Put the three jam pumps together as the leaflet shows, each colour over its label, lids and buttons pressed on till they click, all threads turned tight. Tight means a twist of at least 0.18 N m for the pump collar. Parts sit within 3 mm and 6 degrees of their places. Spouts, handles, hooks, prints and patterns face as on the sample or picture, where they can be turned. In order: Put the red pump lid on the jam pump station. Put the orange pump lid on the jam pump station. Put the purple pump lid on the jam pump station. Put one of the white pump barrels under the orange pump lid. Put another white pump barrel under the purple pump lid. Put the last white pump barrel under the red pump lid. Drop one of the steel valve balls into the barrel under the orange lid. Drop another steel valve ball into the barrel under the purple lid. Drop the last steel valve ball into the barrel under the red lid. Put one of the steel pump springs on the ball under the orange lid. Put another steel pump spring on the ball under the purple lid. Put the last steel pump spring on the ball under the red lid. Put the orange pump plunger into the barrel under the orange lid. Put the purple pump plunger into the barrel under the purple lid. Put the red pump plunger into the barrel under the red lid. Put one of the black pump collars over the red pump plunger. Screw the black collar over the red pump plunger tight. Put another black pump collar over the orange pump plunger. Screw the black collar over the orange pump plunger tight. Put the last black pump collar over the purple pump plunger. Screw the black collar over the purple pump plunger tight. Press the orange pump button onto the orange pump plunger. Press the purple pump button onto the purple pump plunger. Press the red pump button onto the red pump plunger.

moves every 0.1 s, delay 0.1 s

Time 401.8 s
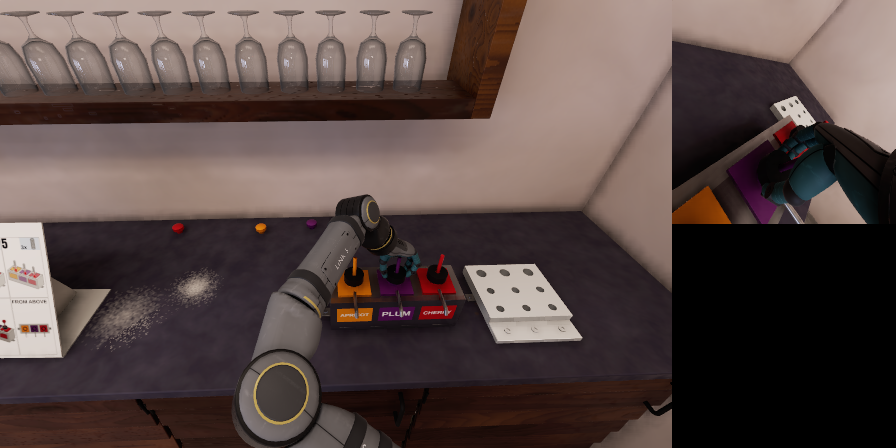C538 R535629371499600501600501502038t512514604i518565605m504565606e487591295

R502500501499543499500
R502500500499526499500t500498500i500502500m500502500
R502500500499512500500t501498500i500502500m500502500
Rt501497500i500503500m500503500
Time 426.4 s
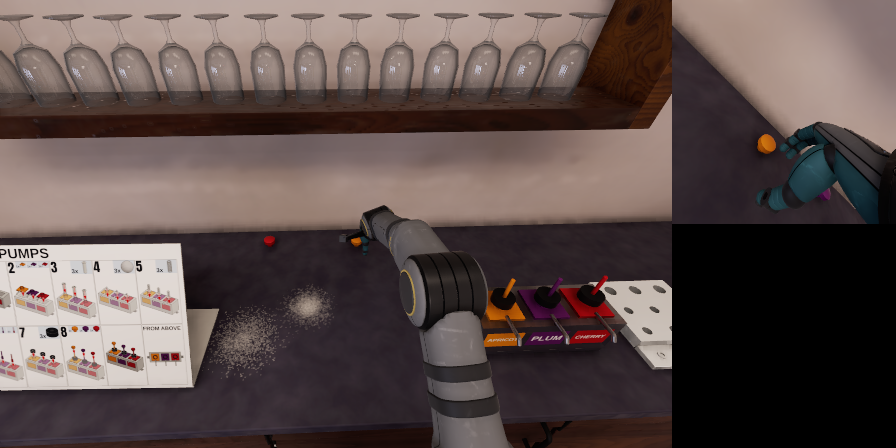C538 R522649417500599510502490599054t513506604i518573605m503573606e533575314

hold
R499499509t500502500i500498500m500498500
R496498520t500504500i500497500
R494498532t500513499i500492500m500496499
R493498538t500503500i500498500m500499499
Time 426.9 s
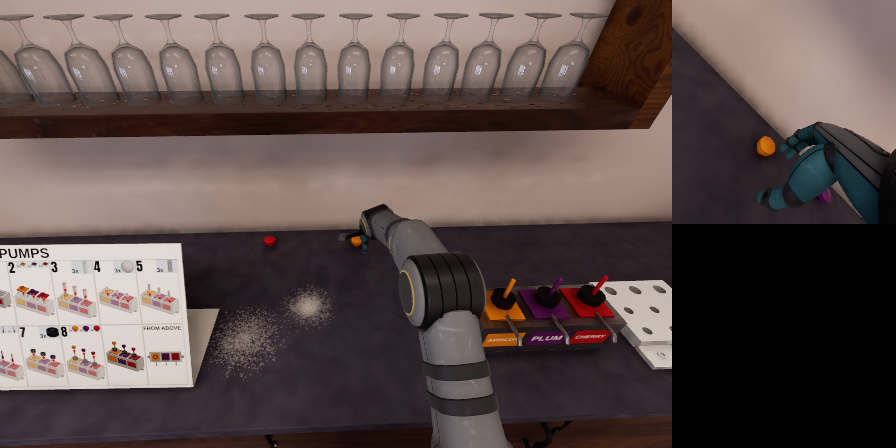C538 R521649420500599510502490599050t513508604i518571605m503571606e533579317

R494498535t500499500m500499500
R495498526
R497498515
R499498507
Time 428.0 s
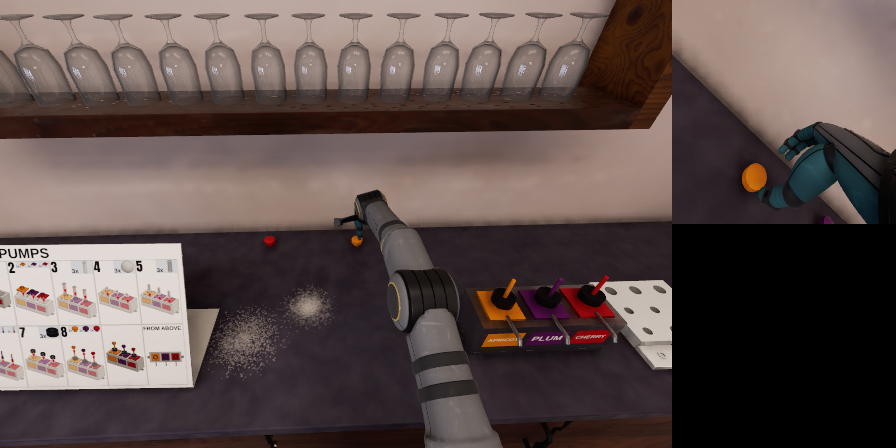C538 R519648431500599510502490599048t513509604i518569605m503570605e532592323

hold
R499506501
R497514501
R495522501
R496526501
R498524500
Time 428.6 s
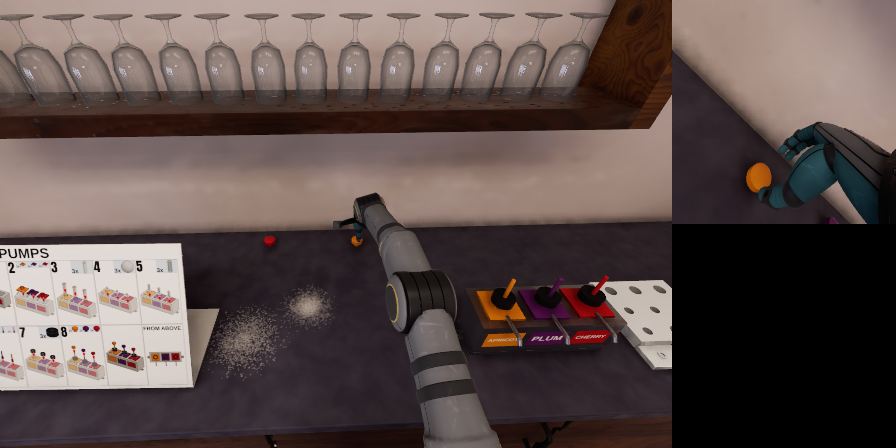C538 R518652432500599510502490599048t513509604i518569605m503570605e531595324

R499519500
R500512500
hold
hold
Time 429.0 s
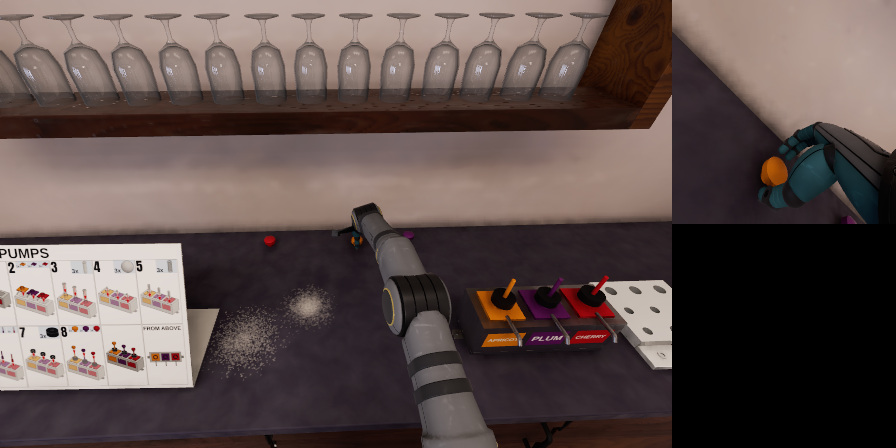C538 R518658432500599510502490599048t513509604i518569605m503570605e531597325

Rt500503500i500497500m500497500
Rt500505500i500495500m500495500
Rt500505500i500495500m500495500
Rt500505500i500495500m500495500
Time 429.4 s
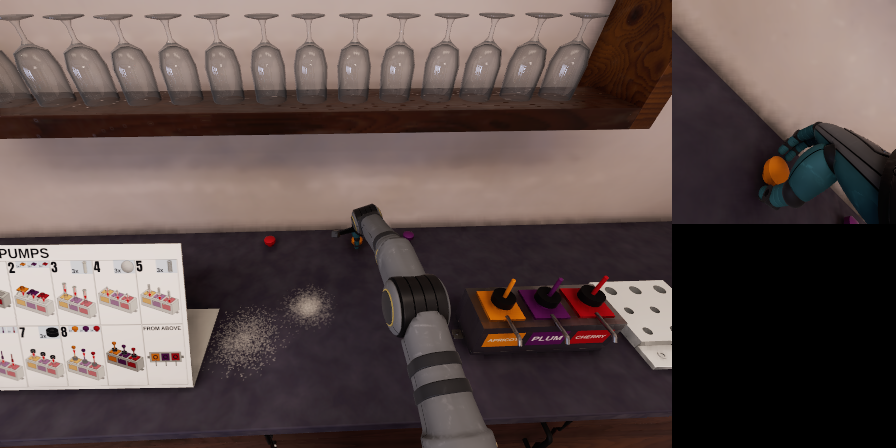C538 R518659432500599510502490599042t513512604i518566605m503567605e531598325

Rt500504500i500495500m500495500
Rt500504500i500495500m500495500
Rt500504500i500495500m500495500
Rt500504500i500495500m500495500
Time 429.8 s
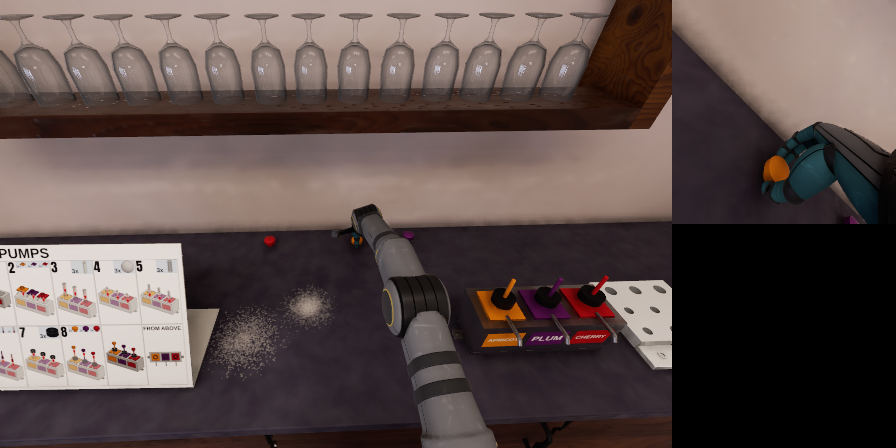C538 R517659432500599510502490599032t513516604i518560605m503561605e531598325

Rt500499500i501500500m500495500
Rt500503499i500498499m500499499
Rt500509499i500495499m500499499
Rt500512498i499494499m500499499
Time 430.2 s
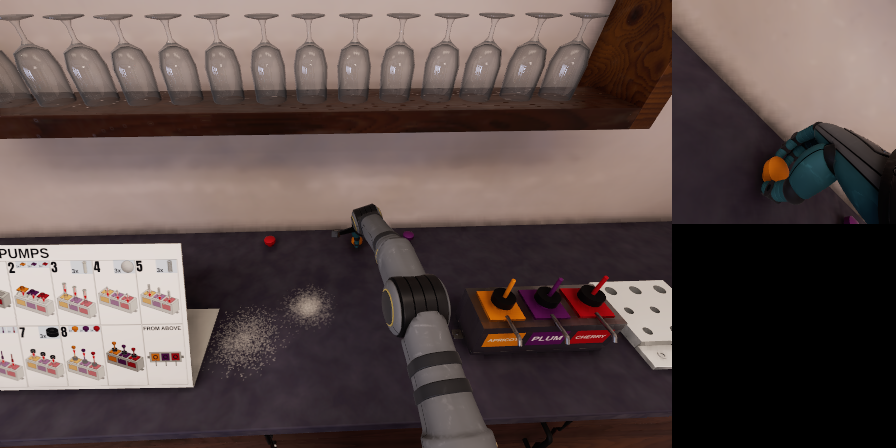C538 R517659432500599510502490599030t513516604i518559605m503558605e531598325

Rt500510498m500498499
Rt501510498i500493498m500496499
Ri500492498m500495499
Rt501510498
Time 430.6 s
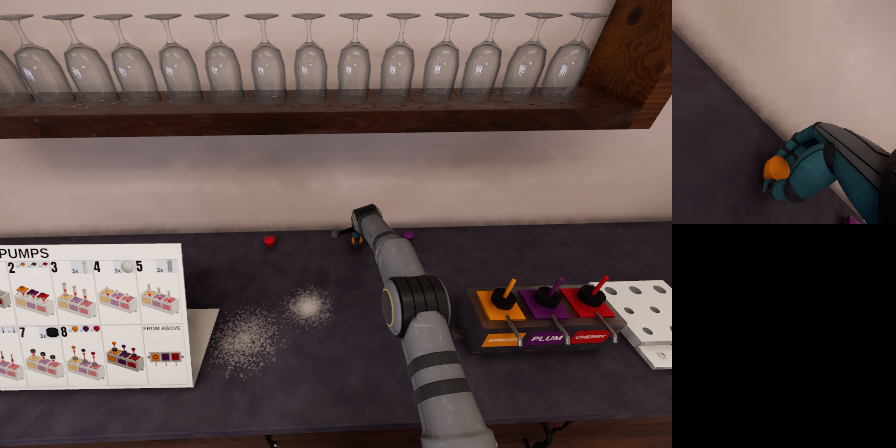C538 R517659432500599510502490599028t513518604i518558605m503559605e531598325

hold
Rt500511498
hold
R501498499t500512498
R501489499i499492498
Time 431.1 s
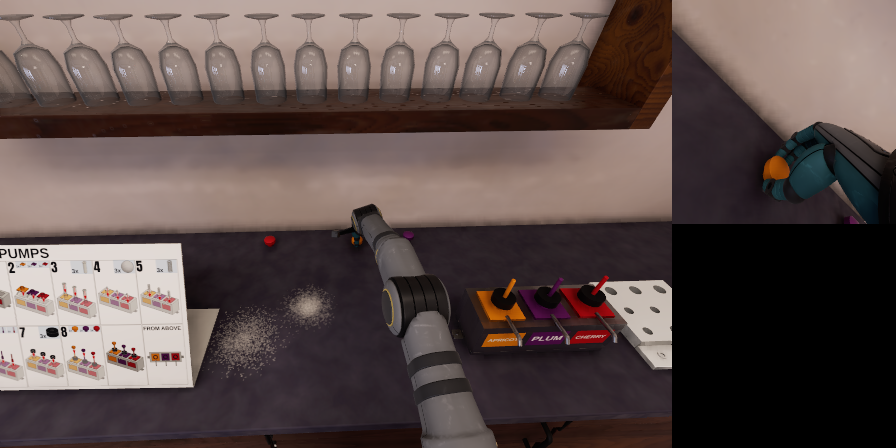C538 R517659432500599510502490599028t513518604i518558605m503558605e531598325

R504479497
R514470486t501513497
R526466473
R537465460i500491498
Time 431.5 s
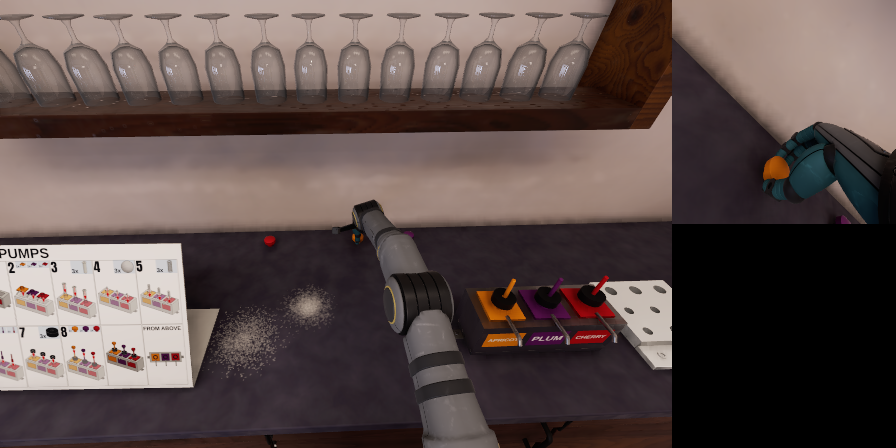C538 R519653430500599511502489599028t513518605i518558605m503558605e533589322

R543466453t501514497m501495498
R546468449500501500500
R547468448
R547469448499501500500
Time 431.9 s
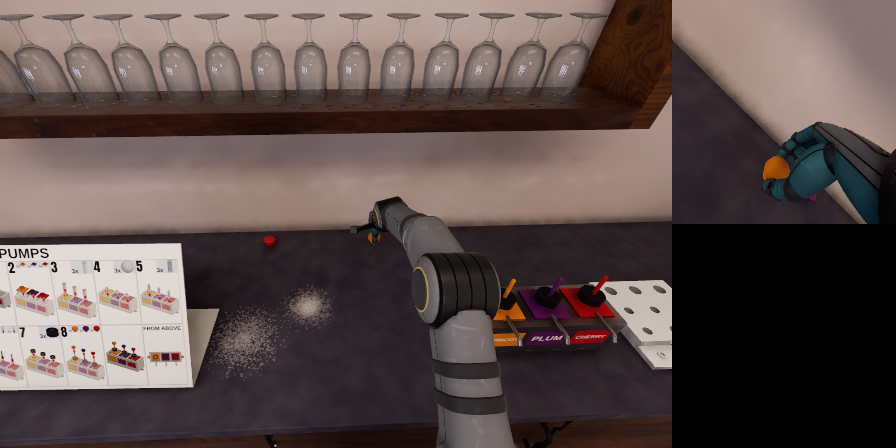C538 R532642416500599511503489599027t513518604i518558605m504558605e540569309

R548468449499501500500
R548469449
R548468449499501500500
R547469449
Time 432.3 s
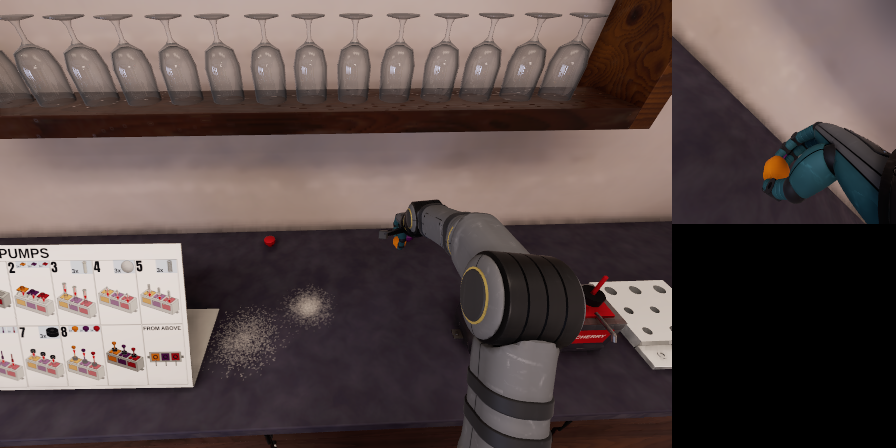C538 R547633400500599511504489599027t513518604i518558605m504558605e547558294

R547468450499501500500
R547469450499501500500
R547468450
R547468450499501500500
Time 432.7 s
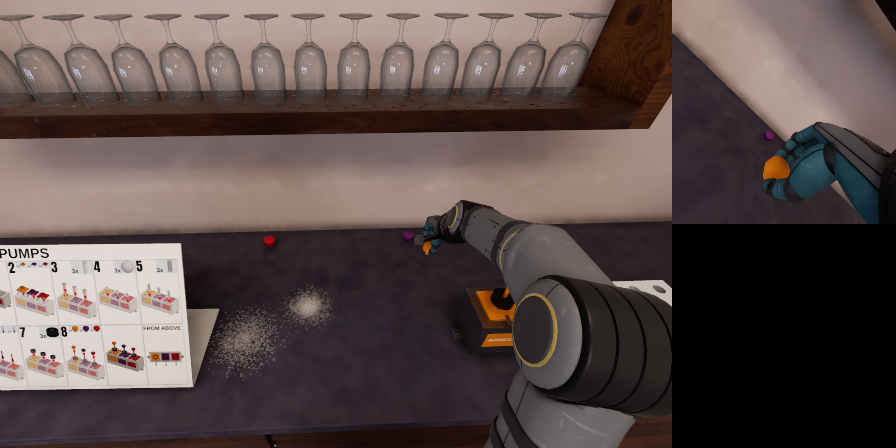C538 R561623384500599511505489599027t513518604i518558605m504558605e548552279

R547468450
R547468451
R546469452500501500500
R542471456
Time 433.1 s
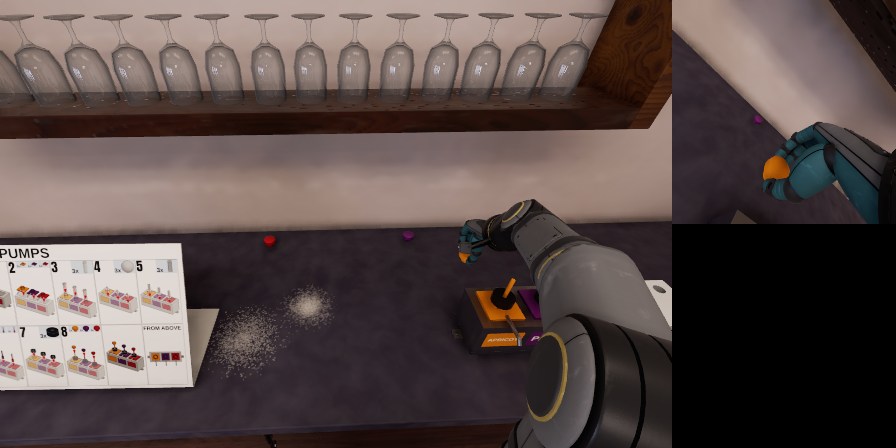C538 R575613368501599510506490599027t513518604i518558605m504558605e541550269

R537474461
R528480470
R520486479
R512492488
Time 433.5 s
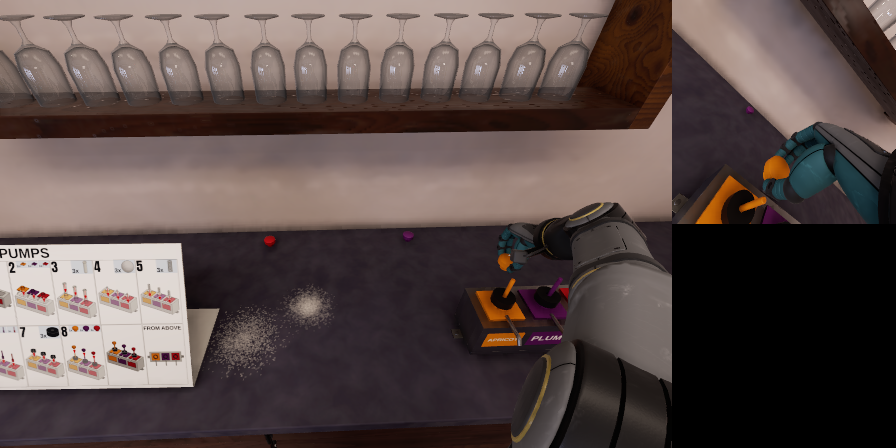C538 R586606356501599511507489599027t513518604i518558605m504558605e538549266

hold
hold
hold
hold
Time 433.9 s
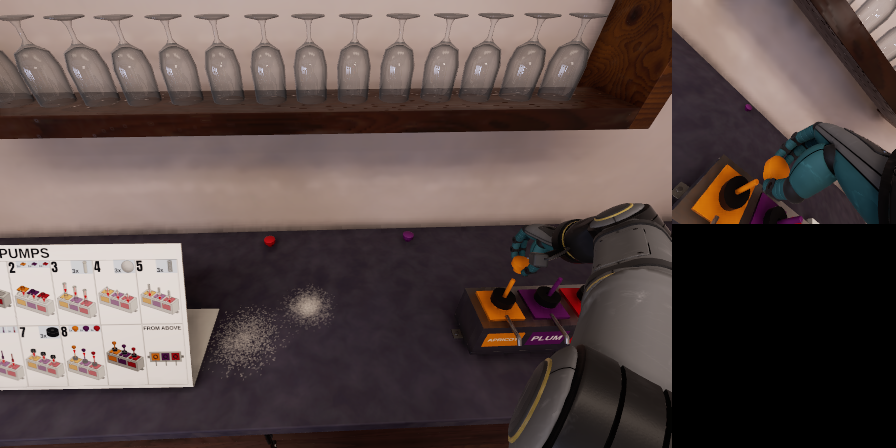C538 R588604354501599511507489599027t513518604i518558605m504558605e538549265

hold
hold
hold
R500500502
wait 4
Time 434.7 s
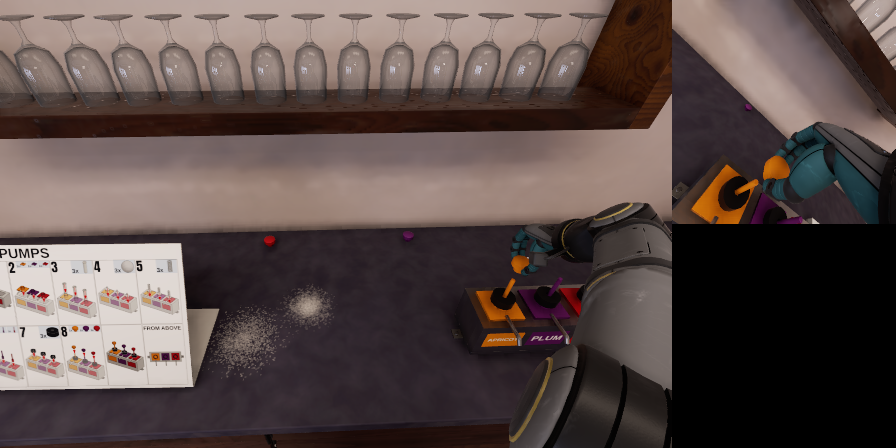C538 R588604354501599511507489599027t513518604i518558605m504558605e538549265

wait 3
R501507500499501501500
R501513500
R501517500
R500516500499500501500
R500514500
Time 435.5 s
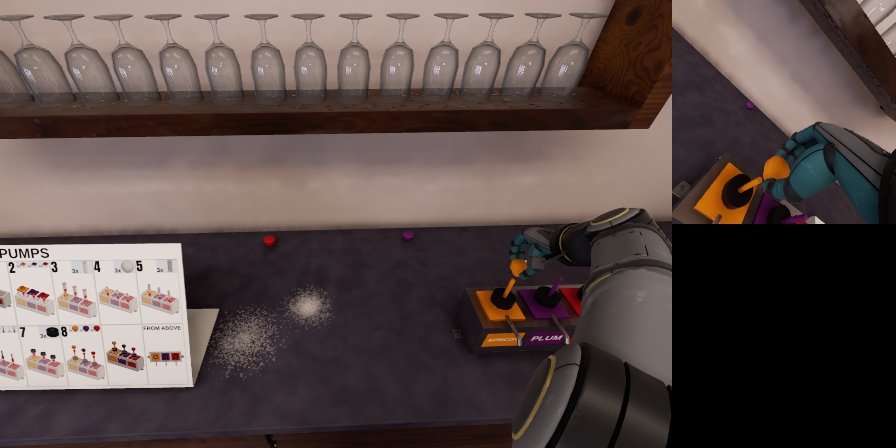C538 R588608354500600510508490599027t513518604i518558605m504558605e539549266

R500511500
R501509500
R501507501
hold
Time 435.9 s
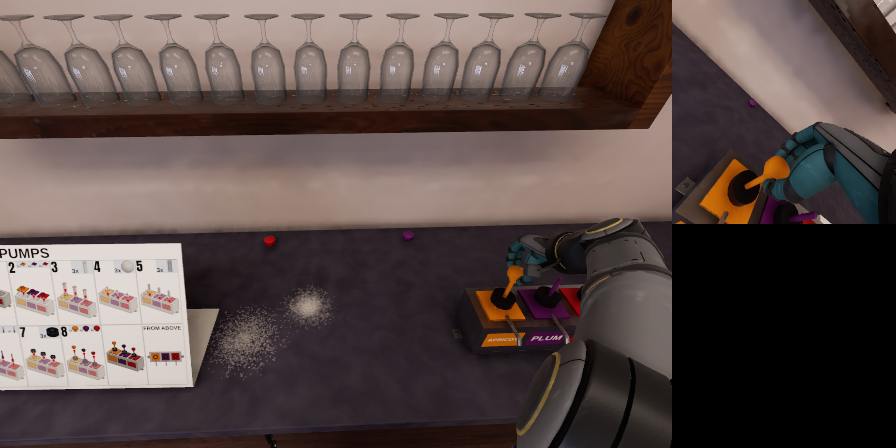C538 R588611354499600509507491599027t513518604i518558605m504558605e540549266

R500502501
hold
hold
hold
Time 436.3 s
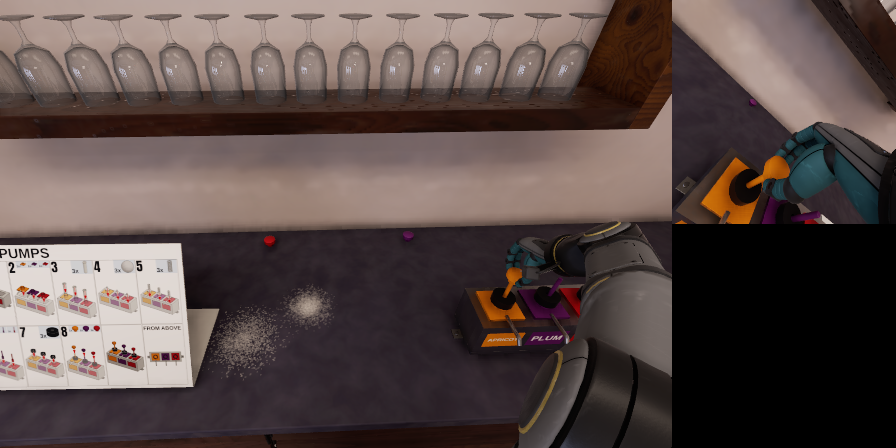C538 R588612354499600509507491599027t513518604i518558605m504558605e540549267

Rt502517495i499489497
R500501500t503527491i499482494m500491497
R500503500t503531488i499479493m500489497
R500506500t503531488i499478492m500488496
R501509501t503531488
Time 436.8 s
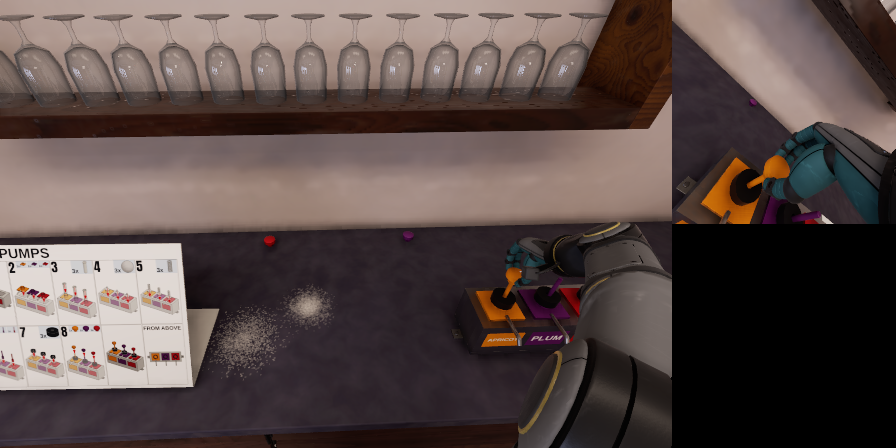C538 R588613354499600509507491599026t513519604i519557605m503558605e540549267

R501510501
R500512501
R500513501
R500514501
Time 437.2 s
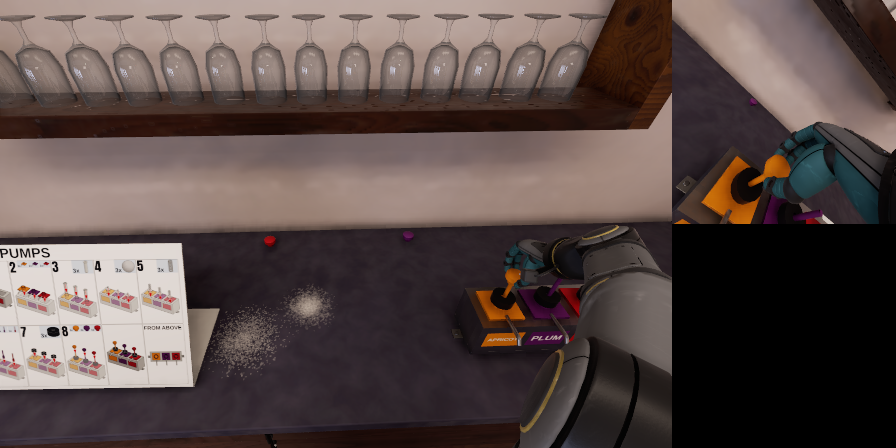C538 R589614354500600510508490599025t514520604i520557605m503558605e540549267

R500514502
hold
R500513502
hold
hold
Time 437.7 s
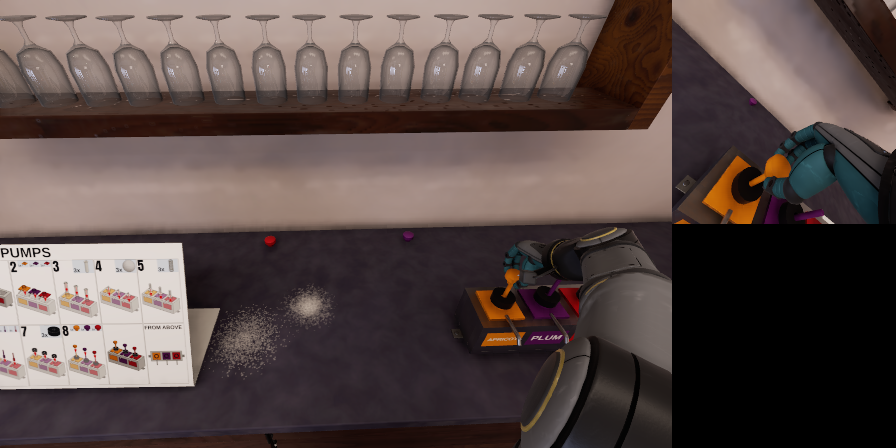C538 R589614354500599510508490599025t514520604i520557605m503558605e541549268

R500509501
R501506501
R501503501
R501502501t502524492i497485495m501491497
Rt500508498i499495499m500497499
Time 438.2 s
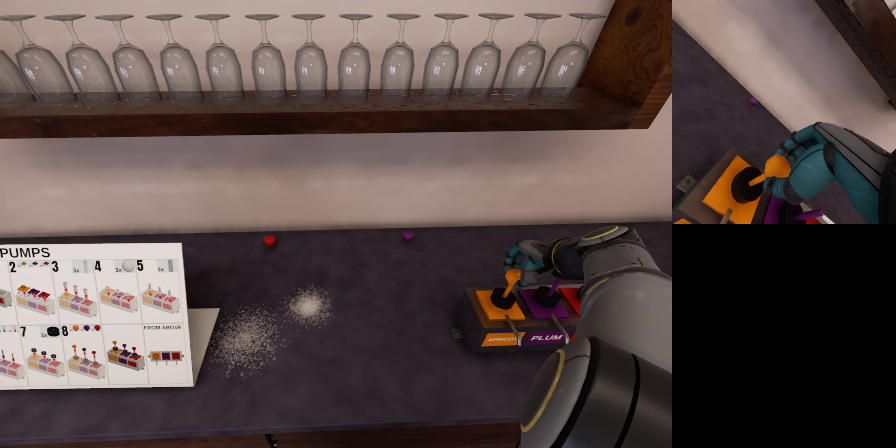C538 R589614354500600509507491599025t514520604i520557605m503558605e540549267

R500502501t500499500i501500500m500501500
Rt500499500i501501500m500501500
Rt500499500i501502500m500502500
Rt500499500i500502500m500502500
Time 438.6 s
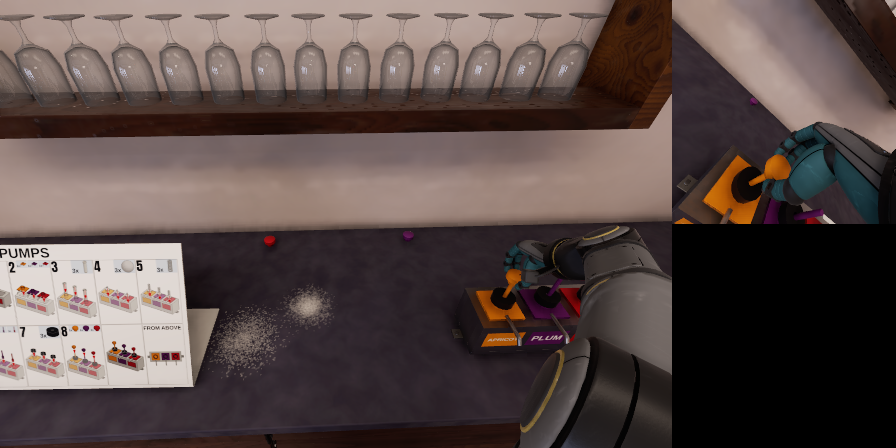C538 R589614354499600509507491599029t513517604i521559605m503560605e540549267

Rt500495500i500506500m500506500
Rt500491500i498509500m500509500
Rt500493500m501507500
Ri498504500
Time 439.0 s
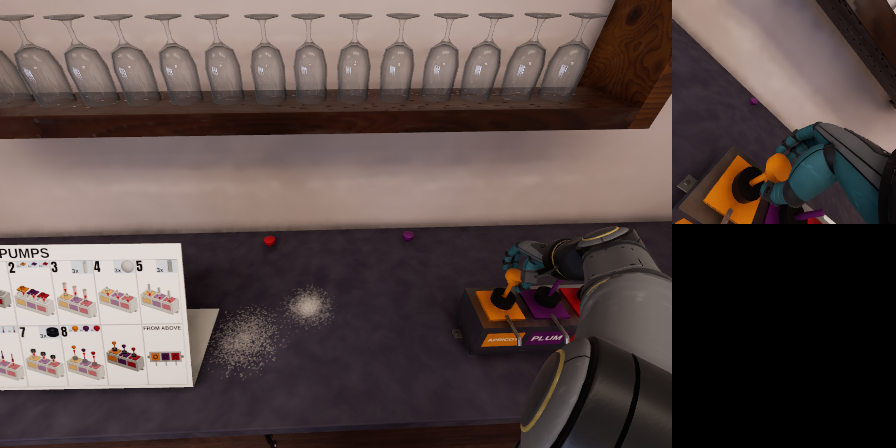C538 R589614354499600509507491599044t513511604i520567605m503568605e540549267

hold
Ri499500500
Rt499500500
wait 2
R500490501i500501500m500501500
R499479502
R491467509
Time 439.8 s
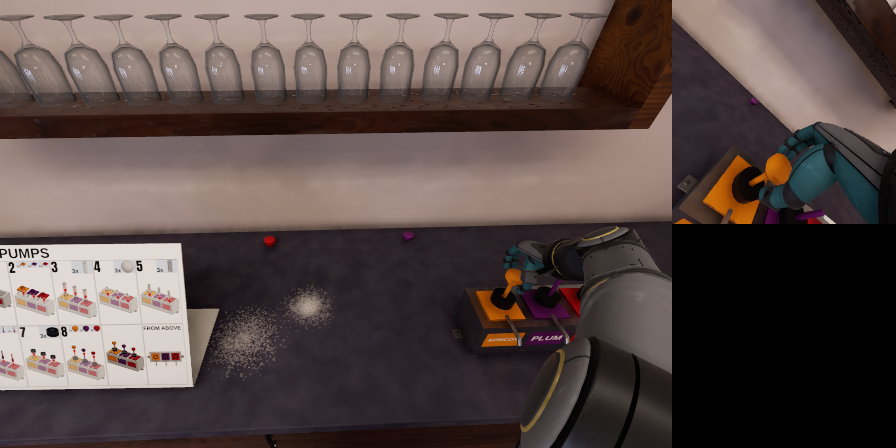C538 R589613354499600509508491599047t512509604i518568605m503569605e540549266

R481463518
R465470529501500500500
R454482538
R445493543
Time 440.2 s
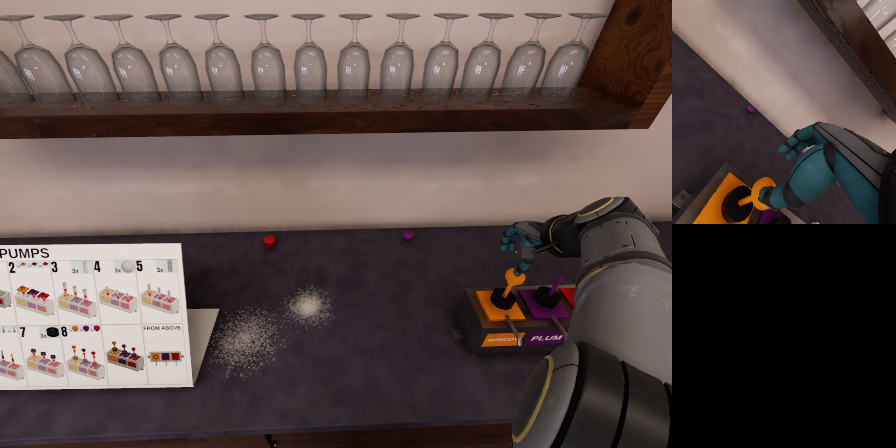C538 R582603359499600509507491599047t512509604i518569605m503569605e538549266

R442498545502500500500
R441499546
R440500546502501500500
R441505547
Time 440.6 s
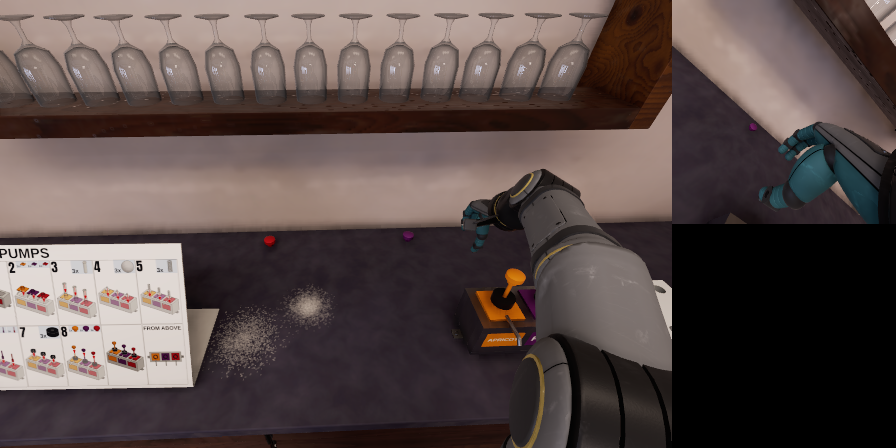C538 R565602373500599511508490599047t512510604i518569605m503569605e540550270

R445511548502501500500
R453523549
R461535549503500500500
R470547547
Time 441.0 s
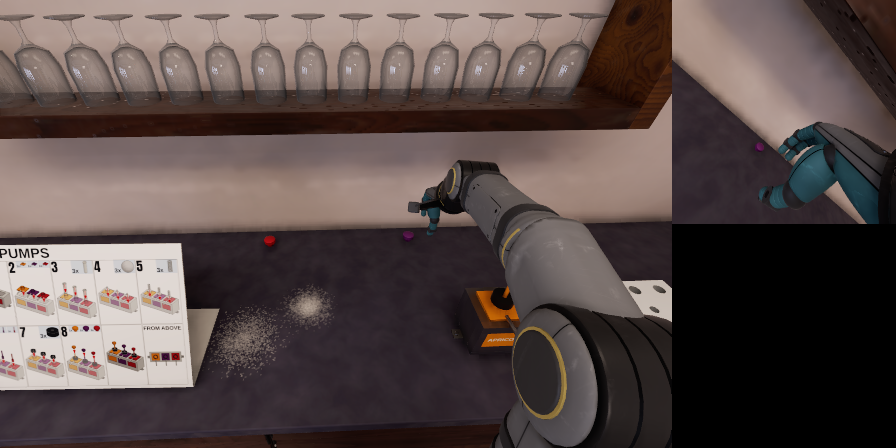C538 R548606388500599511509489599047t512510604i518569605m503570605e546552281

R478555544502500499500e510522550
R483559543502500499500e505526550
R486561542
R486562541502501500500t500499500
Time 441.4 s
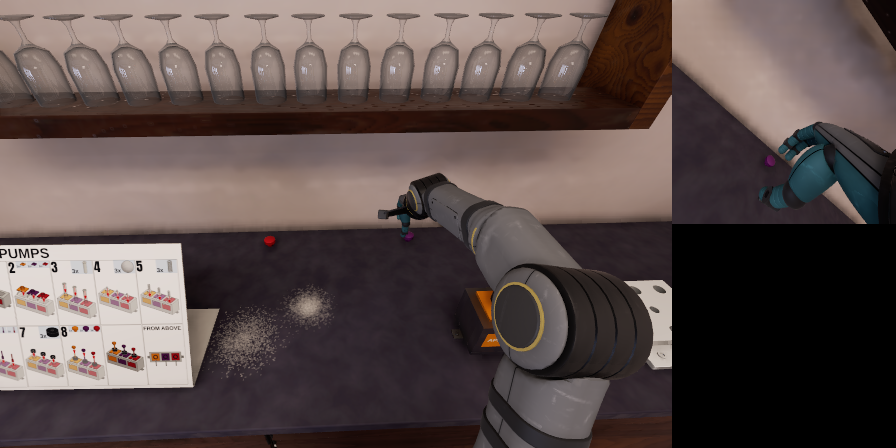C538 R541622402501599513508487599047t512510604i518569605m503570605e549560297

R487561540
R489556537
R491549532
R494537525501500499500
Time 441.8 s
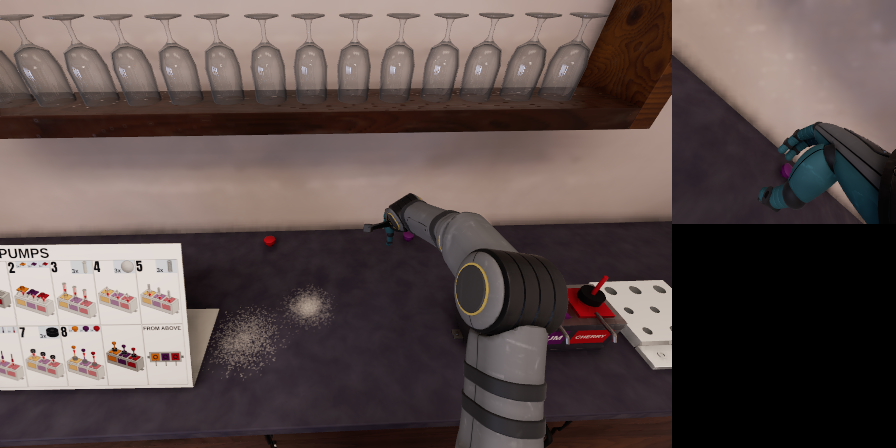C538 R536641415501599514509486599048t512509604i518569605m503570605e546571311

R496526517
R499515510
hold
hold
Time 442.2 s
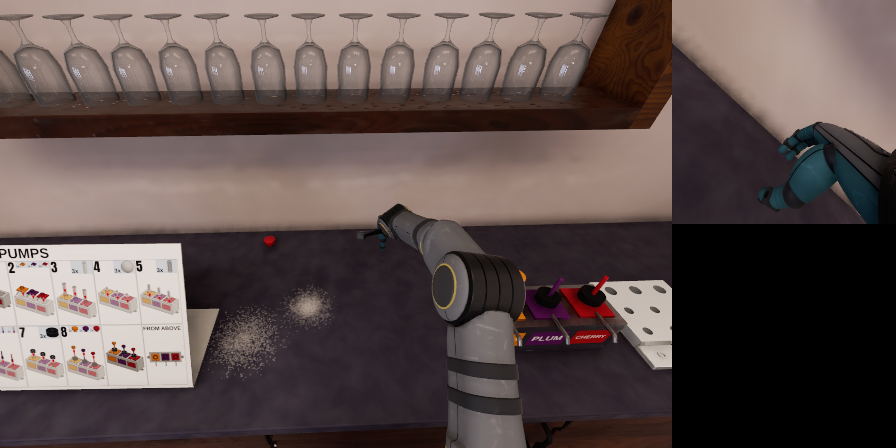C538 R535649420501599515509485599048t512509604i518569605m503570605e544577315

hold
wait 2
R500499500
B500496500
B500483500
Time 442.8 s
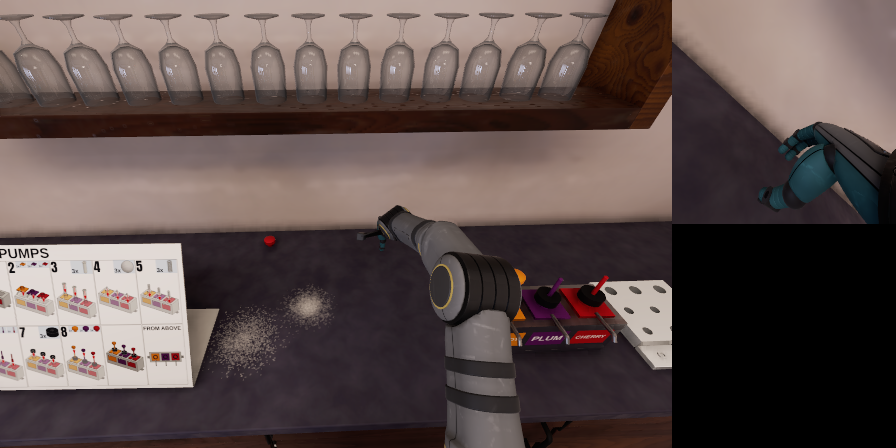C538 R535649421502599515509485598048t512509604i518569605m503570605e544577316

B500467500
B500454501
B500449501
B500452500
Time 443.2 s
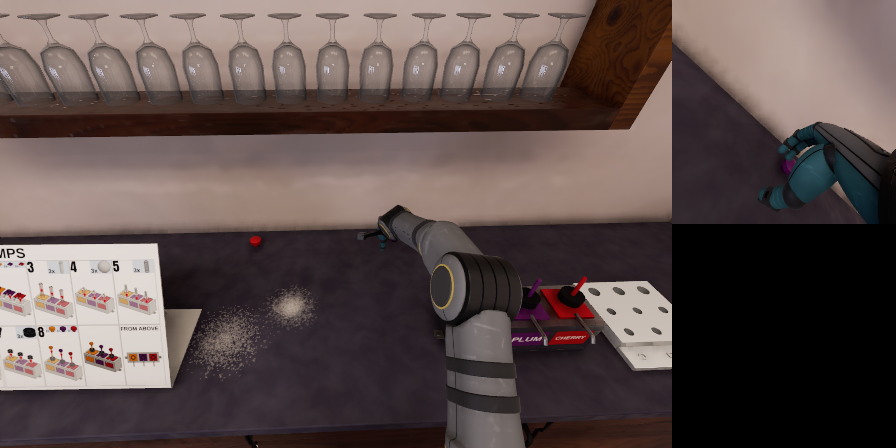C538 R535649421501599515509485598048t512509604i518569605m503570605e544577315

B499464500
B500482500
hold
hold
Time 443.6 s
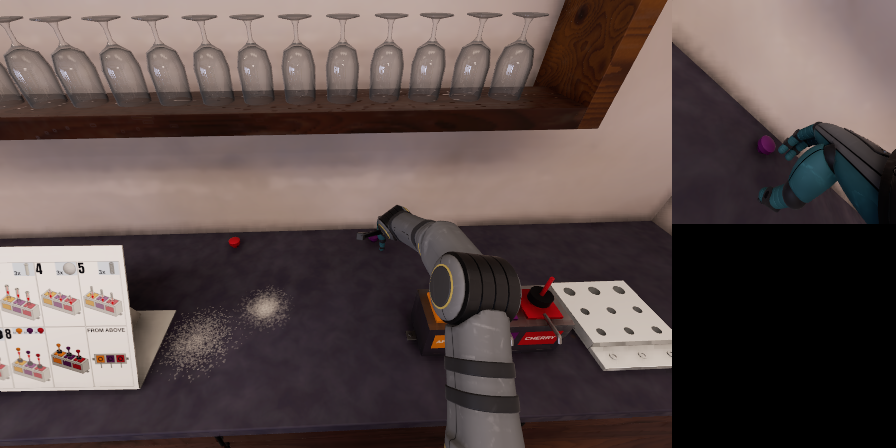C538 R534649421501599515509485598048t512509604i518569605m503570605e543577316

hold
hold
hold
hold
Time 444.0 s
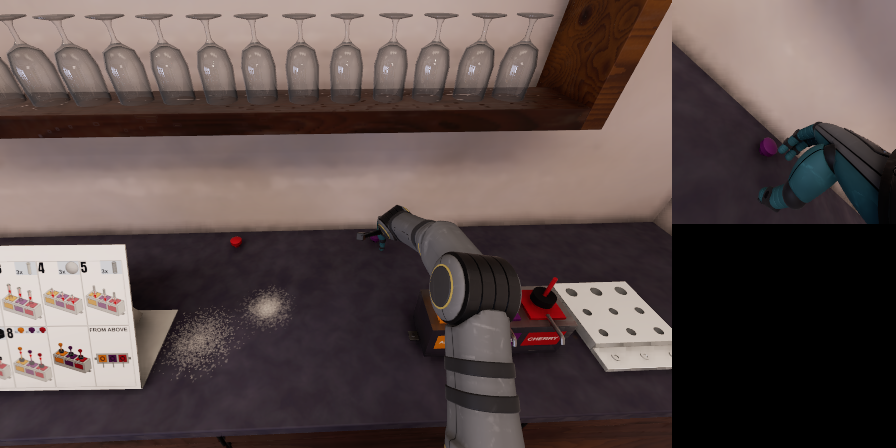C538 R535649421501599515509485598048t512509604i518569605m503570605e544577316

R500499510
R499498520
R499497532
R499497538
R500497535
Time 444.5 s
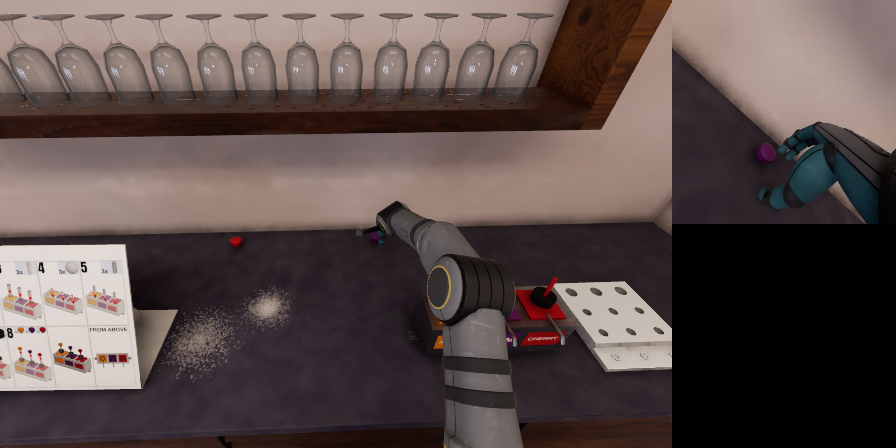C538 R534649427502599515509485598048t512509604i518569605m503570605e544585321

R500498526
R501498515
hold
R501499503
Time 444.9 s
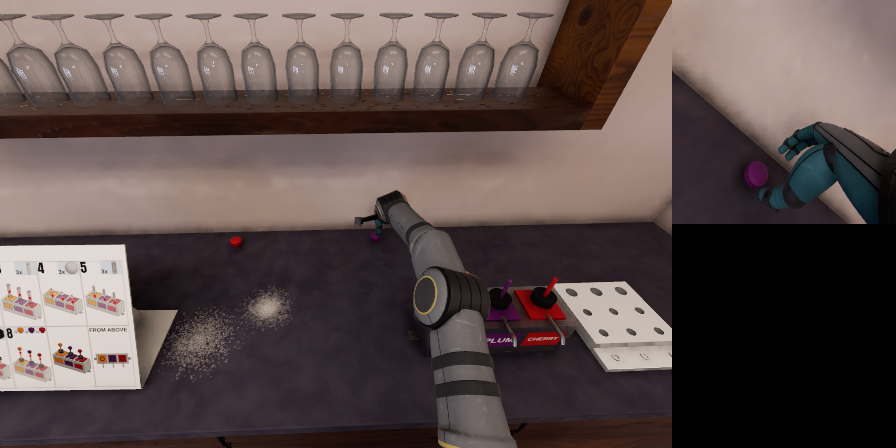C538 R534648435501599515509485599048t512509604i518569605m503570605e543595325

hold
R500500500501500500500
hold
R501499500
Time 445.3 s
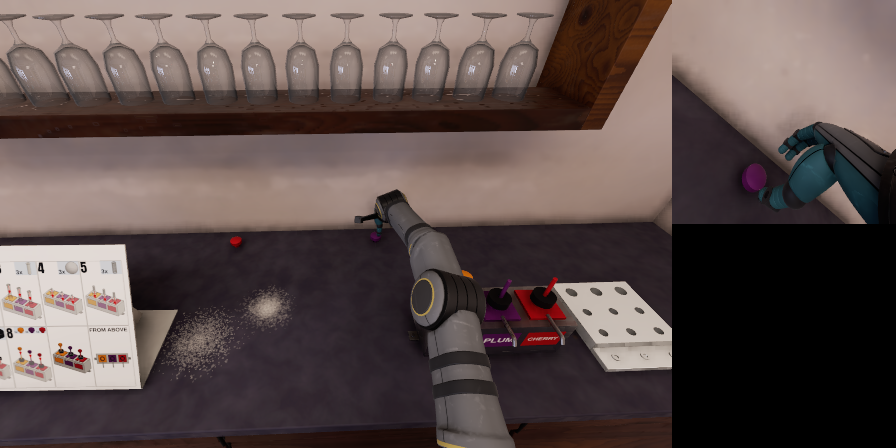C538 R534648435501599515509485598048t512509604i518569605m503570605e542595325

hold
hold
hold
hold
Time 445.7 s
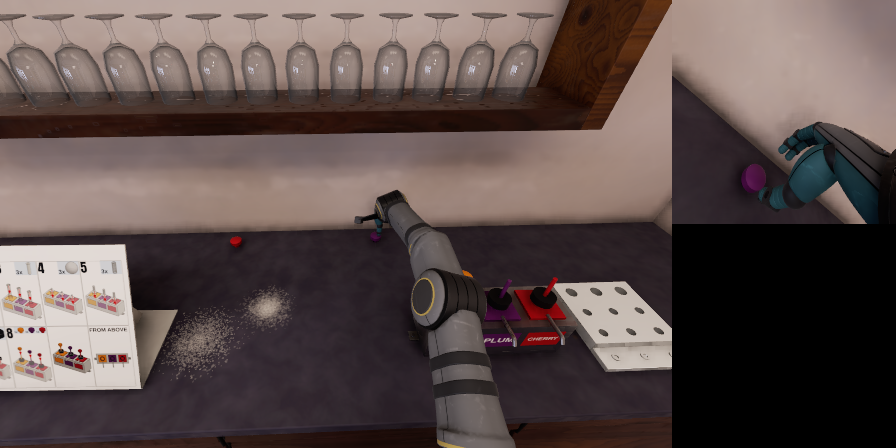C538 R534648435502599516509484598048t512509604i518569605m503570605e543595325

hold
R500499499
hold
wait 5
R498506500
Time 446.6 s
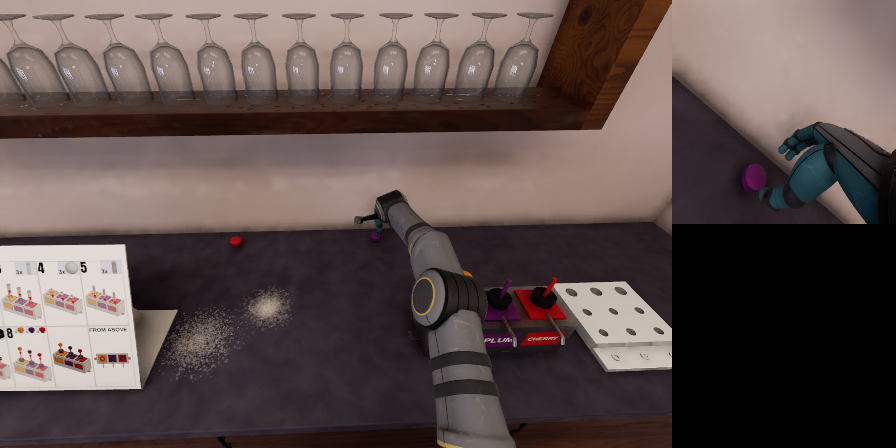C538 R534648435502599516509484598048t512509604i518569605m503570605e543595325

R497514501
R496522502
R496526503
R497523502
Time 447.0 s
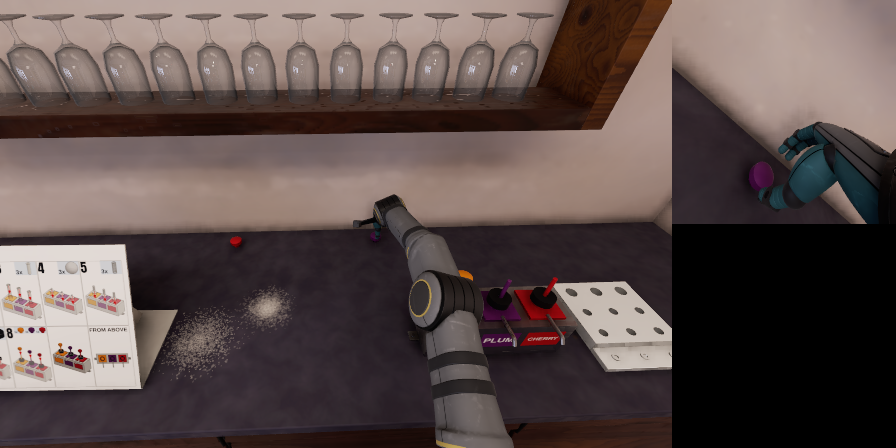C538 R533653436502599516509484598048t512509604i518569605m503570605e542598326

R498519501
R500511500
hold
hold
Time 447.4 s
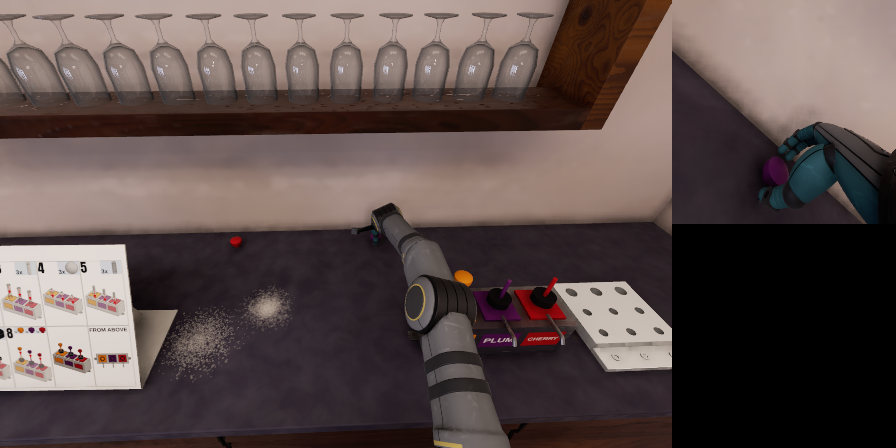C538 R533658436502599516509484598048t512509604i518569605m503570605e541601326

Rt500504500i500497500m500497500
Rt500506500i500495500m500495500
hold
Rt500505500i500495500m500495500
